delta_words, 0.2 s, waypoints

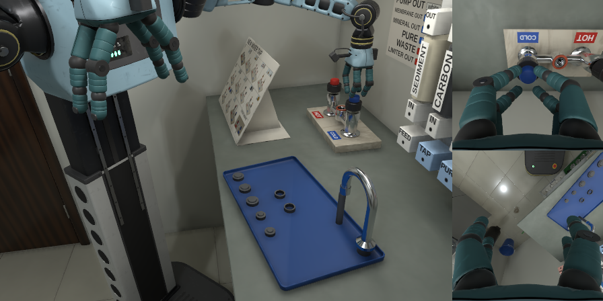R -127 141 411, 0 100 0, 61 0 79, 112, tips 19 -66 131, 19 66 131, -19 66 131, -19 -66 131. L 368 406 996, 0 100 0, -10 0 100, 16, tips 18 16 131, 19 -16 131, -19 -16 131, -19 16 131. Base. Camera 586, -4 51 86, 100 7 0

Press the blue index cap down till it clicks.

R right 0 L left 1 tipaway 0 close 2t500497500i500502500m500502500r500497500 B500500500
